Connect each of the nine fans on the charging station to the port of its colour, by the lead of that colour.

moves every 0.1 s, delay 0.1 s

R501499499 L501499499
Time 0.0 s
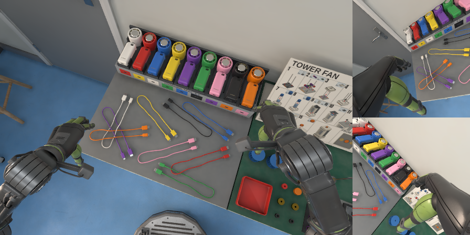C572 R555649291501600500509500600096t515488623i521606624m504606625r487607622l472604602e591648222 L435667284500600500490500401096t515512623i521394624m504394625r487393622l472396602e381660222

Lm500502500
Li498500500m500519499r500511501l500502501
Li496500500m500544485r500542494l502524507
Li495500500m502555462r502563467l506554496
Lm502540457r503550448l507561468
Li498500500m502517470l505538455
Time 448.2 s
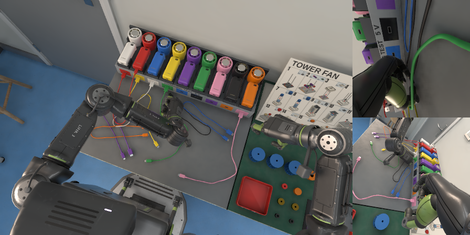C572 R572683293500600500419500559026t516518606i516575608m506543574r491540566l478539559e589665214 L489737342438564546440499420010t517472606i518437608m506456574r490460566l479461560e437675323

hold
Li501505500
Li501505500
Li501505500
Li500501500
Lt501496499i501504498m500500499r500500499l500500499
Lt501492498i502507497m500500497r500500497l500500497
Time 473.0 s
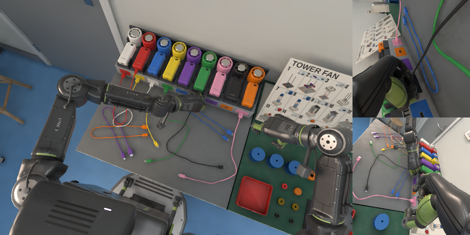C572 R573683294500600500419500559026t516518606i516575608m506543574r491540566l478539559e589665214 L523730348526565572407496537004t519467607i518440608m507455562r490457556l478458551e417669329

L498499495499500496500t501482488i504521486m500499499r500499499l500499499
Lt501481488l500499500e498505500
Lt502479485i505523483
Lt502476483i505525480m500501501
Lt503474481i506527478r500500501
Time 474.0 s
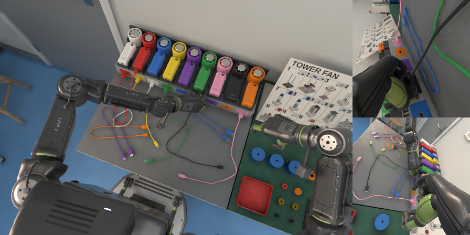C572 R572682293500600500419500559044t515507621i515589624m506543574r491540566l478539559e589665214 L523730347528565571407499537004t519467607i518440609m507455562r490456556l478458551e416670329

Rt501497502i500502501 L499499502t500493497i501508497l500499500
L498499499t500501500i500499500
Rt499500500 L498499498t500503500i500497500
Lt500505500i500494500
Lt499509500i499491499m500501505r500502503l500500502
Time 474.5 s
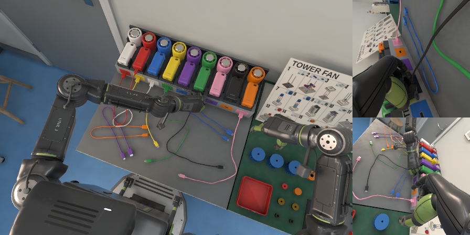C572 R572683293500600500419500559049t515503625i515591626m506543574r491540566l478539559e589665214 L523730347527565571407499537007t519469607i518438609m507455562r490456556l478457551e416671329

R498498499500501499500t500502499i500497497 L499498498t499505500i499494499m500501506r500501503l500502503
R497500501501506498500t501507493i500489485 L496492491t498502500i499498499m500500507r500501505l501502504
R496502503502513496500t501511493i500488492 L493485483m500500506r500503505l501503506
R494503504504520493500t501522498i502482499m501500498r499500498l501501498 L488478479499500500500m500500505
R492504506504525491500t500495502i500509508m501500500r499500500l501500500 L481472479497499500500t500503500i500497500r500502503l501501504
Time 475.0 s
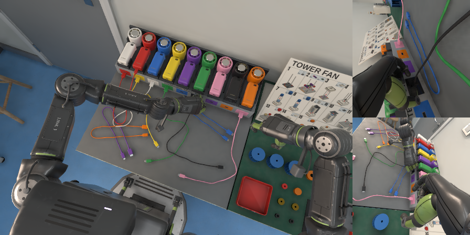C572 R572684294504600502428502570034t516512619i515579616m506543574r491540566l478539559e589664210 L521726342527565571407499537016t517475607i517431608m507456571r490460562l478461557e413668329

R490506507504527490500t499488505i500511508l500500501 L469466488494498502500m500500502r500500502
R489508507504526490500i499516504r500500501 L458462499492497503500t499505500i499495500e465454497
R489511505503526488500t501493502i500506502 L451459505490496504500r500499502e458448491
R488514503502526486500t500497500 L448460507488496504500t499503500i499497500
R486517503501525485500 L446461509487495504500
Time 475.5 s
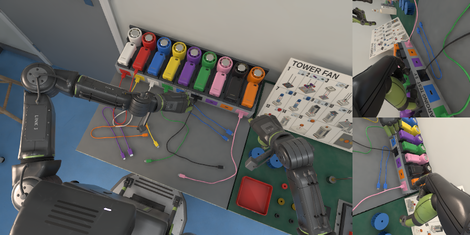C572 R568689298527596500472507596049t516503624i515591625m507543574r490540566l478539560e589665210 L500707339521575563405499532024t516480607i516426608m507456574r490460565l479461559e392646326

R485521503499524485500e500500535 L445464510487495504500
R484524503497524484500 L444466510487495504500
R482527503496524484500 L443469511486495503500
R478533503494524484500e485505566 L440474510486495503500
R476536503492523485500e478497568 L439476510486495503500e460513478
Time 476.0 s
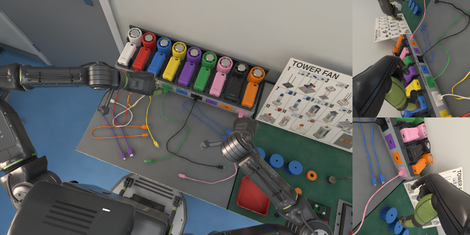C572 R560703298549585479519513597050t515502624i515591626m507543574r490540566l478539560e585667236 L469690344511589544403500523025t516481607i516425608m507456574r490460566l479461559e366640314

R475536504491522485500e470482568 L440480510486495503500e466512480
R476536506491519487500e463472565 L442483510486496503500e472510482
R482532505492516489500e463480552 L439490510485495503500e475513482
R486524503494512493500e469491537 L438493511485495502500e478514483
R492513500497507496500e482498520 L441497510486495502500e483512486
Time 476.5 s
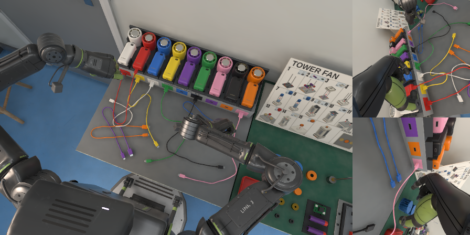C572 R548721300555565448556517581050t515502624i515591626m507543574r490540566l478539560e567658267 L436682349503598519401501515025t516481607i516425608m507456574r490460566l479461559e350647303

R498504499e493499507 L446499508487495502500
L458500506490496502500
L471500505493497502500
L484500503
R500499499
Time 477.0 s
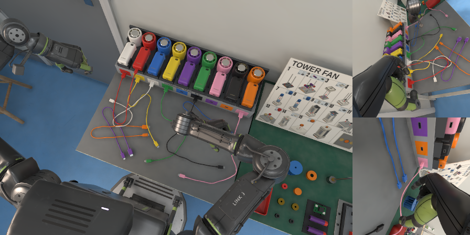C572 R547723300555563445560517578050t515502624i515591626m507543574r490540566l478539560e566658268 L413682352501600501400501508025t516481607i516425608m507456574r490460566l479461559e345651299

hold
hold
hold
L500499499499500500500
hold
R502500498 L501499499
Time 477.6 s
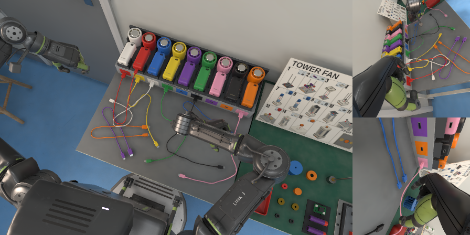C572 R547723300555563445559517579050t515502624i515591626m507543574r490540566l478539560e566658268 L412682352500600500400500508025t516481607i516425608m507456574r490460566l479461559e345651299

hold
hold
hold
R502510500500499500500e497500503
R503520500500498500500e495499505
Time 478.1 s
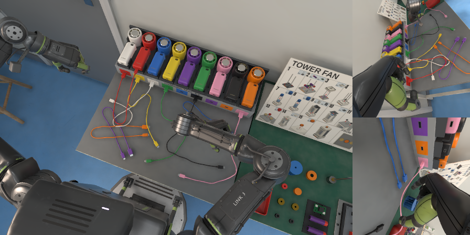C572 R547724300555563445559517579050t515502624i515591626m507543574r490540566l478539560e565658269 L412682352500600500400500508025t516481607i516425608m507456574r490460566l479461559e345651299

R503521500500498500500e494498506
R501518498500498500500e492497507
R496511492e496499504
R492504486e498501502
R490500484e496496503
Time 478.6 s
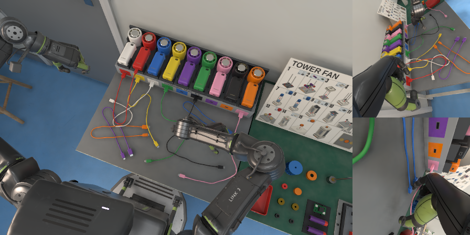C572 R547733298557563446557517580050t515502624i515592626m507543574r490540566l478539560e563658271 L412682352500600500400500507025t516481607i516425608m507456574r490460566l479461559e345650299

R490499485t500502499i500497498e493491505
R493492490t501509493i501489486e496488502
R499484496t501513484i502488482e500488498
R503484502t501510485i502490486
R506488505501500499500t500509489i501490494
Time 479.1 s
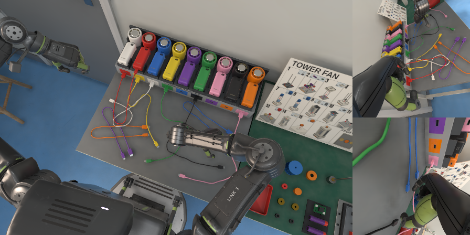C572 R544729294557563447557517580032t516514613i516579610m507543574r490540566l478539560e561652271 L412682352500600500400500508025t516481607i516425608m507456574r490460566l479461559e345650299

R507495508502500499500t501509496i501490499
R508501510502500499500t501507499i501495500
R509504510502500498500t500503500i500496500
R510503509503500498500i500498500
R509503509503500499500
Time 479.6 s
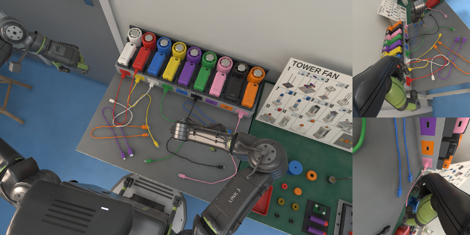C572 R548728299558563448557513581017t517524607i517568608m507543574r490540566l478539560e562652271 L412682352500600500400500508025t516481607i516425608m507456574r490460566l479461559e345650299

R509503510502500499500
R509503510502500498500t501504498i501495498m500500499r500500499l501500499
R509503510503500498500t501503500i500500501m499500500r501500500l501500500
R509503509503500498500t501505499i501497499m500500499r500500499l500500499
R509503509t500500501i499503501m500500501r500500501l500500501
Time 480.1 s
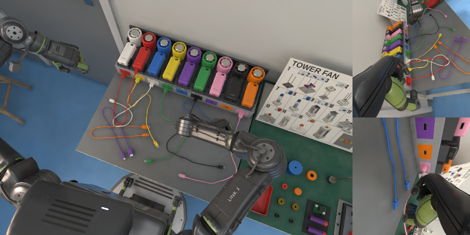C572 R553730305560563451558508581013t517526606i518566607m506543574r490540566l479539559e561654272 L412682352500600500400500508025t516481607i516425608m507456574r490460566l479461559e345650299

R509504510502500499500e496500503
R509503510503500498500e496499503
R508502510503500498500e497503503
R508503509502500499500r500500499
hold
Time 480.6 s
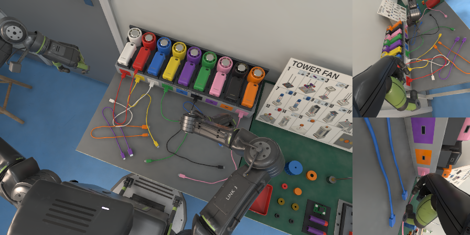C572 R557732311562563453558503581014t517526607i517568608m506543574r490540567l479539560e560655273 L412682352500600500400500507025t516481607i516425608m507456574r490460566l479461559e345651299

R502500501501499500500
hold
hold
R502505496
R502511494500501499500
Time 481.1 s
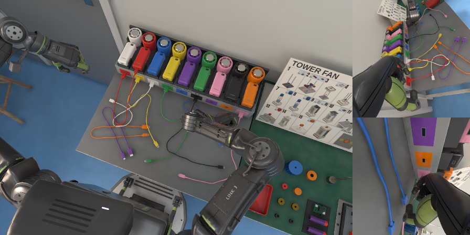C572 R558733312562564455558502582014t517526607i517568608m506543574r490540566l479539560e561655273 L412682352500600500400500508025t516481607i516425608m507456574r490460566l479461559e345651299

R502512495
R502509497
R501504499
hold
Rt501505500i500495500
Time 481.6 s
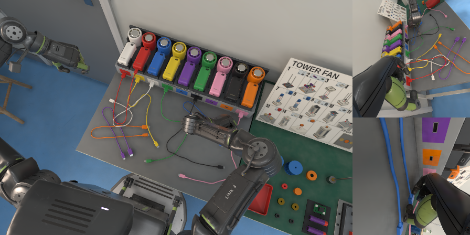C572 R559737311563563454559501581014t516526606i517568607m506543574r490540566l479539560e560658273 L412682352500600500400500508025t516481607i516425608m507456574r490460566l479461559e345651299

hold
hold
R500503497i501495500
Ri501495500
Rt501498500
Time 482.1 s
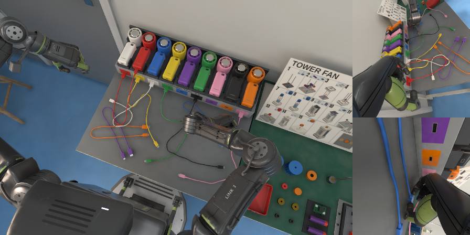C572 R559737311563563454559500581008t517531606i517565608m506543574r490540566l479539560e560658273 L412682352500600500400500508025t516481607i516425608m507456574r490460566l479461559e345651299

Rt501496500i501494500
hold
Rt500498500i501494499
Ri501494499
hold
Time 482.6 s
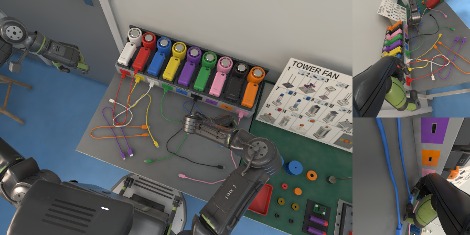C572 R559737311563563455559500581009t517528606i518561608m506543574r490540566l479539560e560658273 L412682352500600500400500507025t516481607i516425608m507456574r490460566l479461559e345651299

Ri501494499
hold
Ri501495500
Ri501495500
Rt500503499i500497498m500500499l500500499
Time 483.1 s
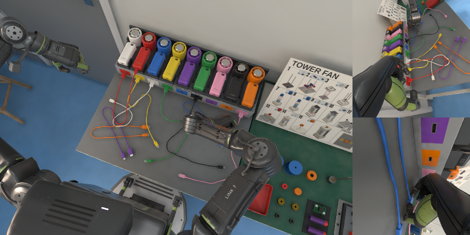C572 R559737311563563455559500581008t517528606i518559608m506543574r490540566l479539560e560658273 L412682352500600500400500507025t516481607i516425608m507456574r490460566l479461559e345651299

Rt500507498i501493496m500500497r500500497l501500497
Rt501510497i502491495
R497502499m500500497r500500497l501501497
R493498502i502490496m500500497r500500497l501500497
R492493504m500500497r500500497l501500497
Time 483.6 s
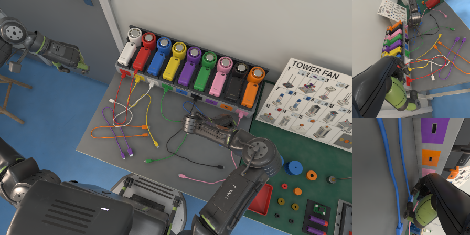C572 R558737312562563454559501581005t518532606i519559608m507543570r490540562l479539556e560658274 L412682352500600500400500508025t516481607i516425608m507456574r490460566l479461559e345651299

R495486503i502489494m500500497r500500497l500500498
R498483500t500504497i501491495m500500497r500500497l500500498
R499483499t499501498i500494497m500500497l500500498
R500488499m500500497r500501498l500501498
Rm500501498
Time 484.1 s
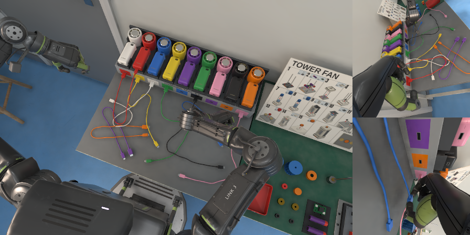C572 R556730313562563454558501581005t518531606i518559609m507543565r490540558l479539553e560654273 L412682352500600500400500507025t516481607i516425608m507456574r490460566l479461559e345651299

Rm500501498
R500499499m500501499r499501499l500501499
hold
R501493498500498500500t500504498i501492496r499502499e499491499
R504482498500496499500l500501500e503484494
R507469497500494499500t500505497m500501499e508478487
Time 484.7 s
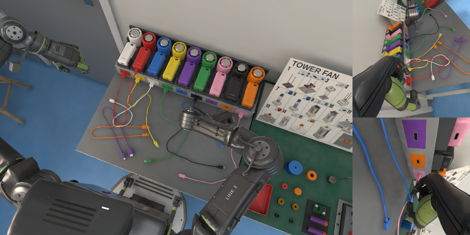C572 R556727313564563455557502582005t518531607i518559609m507544564r490542557l478541551e560650272 L412682352500600500400500508025t516481607i516425608m507456574r490460566l479461559e345651299

R509458495500492498500e512471480
R510451496500489498500t500504497i502491495e512467475
R510449498500486498500
R510448500500483498500
R509448501500480498500r500500499
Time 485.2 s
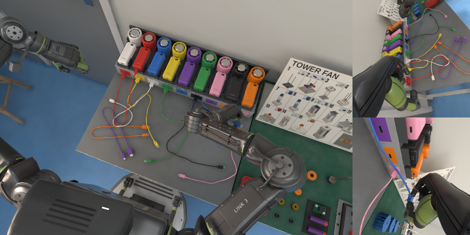C572 R561703312574561470538500592006t518532607i518559609m507545563r490543556l478542551e568634257 L412682352500600500400500508025t516481607i516425608m507456574r490460566l479461559e345651299

R509449503500477498500
R510449504500476499500e522493451
R509450505500475499500t499505497
R506453505500473498500t500506496i502489494
R498460505500472498500t500508495i502488493
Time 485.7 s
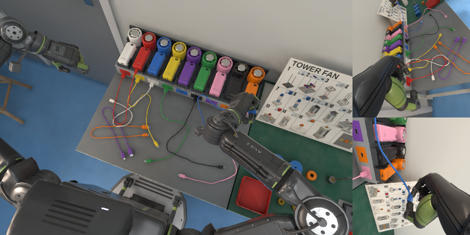C572 R566675317581559505494500600006t518532607i519559609m507545563r490543556l478542551e578630230 L412682352500600500400500508025t516481607i516425608m507456574r490460566l479461559e345650299

R488472504500472499500t500509494i502487492
R478485504500471499500t500511494i502485491
R469496503500471499500t500512493i503484490e506510482
R464504503500471500500e504509489
R461508504500471501500t501512493e504509494 L500498499
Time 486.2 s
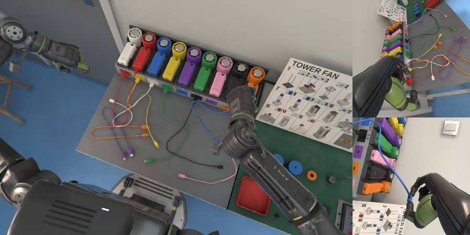C572 R554665321567557547443500582005t517532607i521559609m507545563r490543556l478542551e583635218 L412683352500600500400500507025t516481607i516425608m507456574r490460566l479461559e345651299

R460514504500473501500e503507501
R460523503499477500500
R460530503499481501500
R462534502499485501500
R464536501498488501500
